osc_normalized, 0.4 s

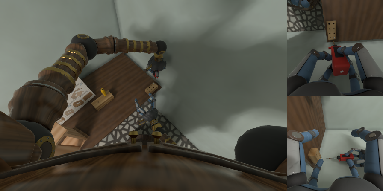R 474 10 169, 90 44 -1, 31 -64 70, 144, tips 0 -82 179, 81 0 179, 0 82 179, -82 1 179. L 693 -85 261, 9 0 -100, 6 100 1, 28, tips 0 24 175, 9 -18 168, -27 -24 174, -34 16 179. Base. Camera 98 0 1076, 42 1 -91, 2 -100 0

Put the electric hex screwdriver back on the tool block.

[0.000, 0.000, 0.000, 0.000, 0.000, 0.000, -0.47, 0.000, 0.000, 0.000, 0.000, 0.000, 0.000, 0.000, 0.000, 0.000, 0.000, 0.000, 0.000, 0.004, -0.013, -0.131, -0.007, 0.011, -0.002, 0.86, 0.000, 0.003, -0.006, 0.001, 0.013, 0.000, 0.000, 0.000, 0.000, 0.006, -0.007, -0.006, 0.000, 0.000, 0.000]
